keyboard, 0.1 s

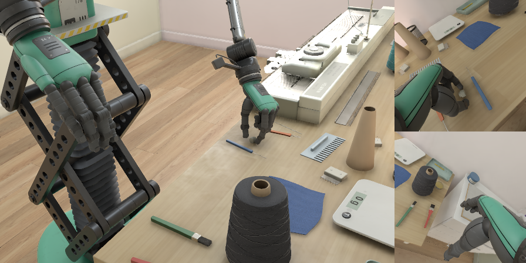R -179 299 549, 0 100 0, 79 0 -61, 96, tips 15 -12 123, 21 106 124, 4 106 125, -13 107 122, -28 104 102. L 121 567 952, -21 96 -17, -67 -1 74, 13, tips 15 -27 124, 15 -67 126, 7 -44 71, -10 -41 62, -21 -39 57. Camera 586, -2 50 87, 100 4 0

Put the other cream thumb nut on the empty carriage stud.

L> a1 i2 l3 ring 0 0 1
